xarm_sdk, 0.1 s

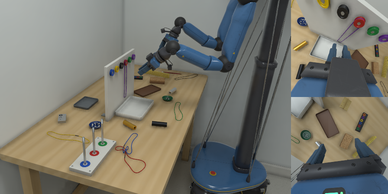R 517 -57 242, 39 14 -91, 66 -73 17, 94. L 580 348 244, 73 -7 -68, 8 -98 19, 22. Base. Camera 271 1738 756, 18 -89 -42, -98 -22 4
right.set_servo_cartesian([516.7, -56.5, 242.1, 169.7, -22.3, 45.9])
right.set_gripper_position(850)
left.set_servo_cartesian([580.4, 348.4, 243.8, 164.1, -45.0, 16.3])
left.set_gripper_position(196)
base.move(0.0, 0.0, 0.0)

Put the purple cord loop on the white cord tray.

right.set_servo_cartesian([516.8, -56.5, 242.0, 169.7, -22.3, 45.9])
left.set_servo_cartesian([597.3, 340.6, 247.2, 171.9, -48.4, 4.2])
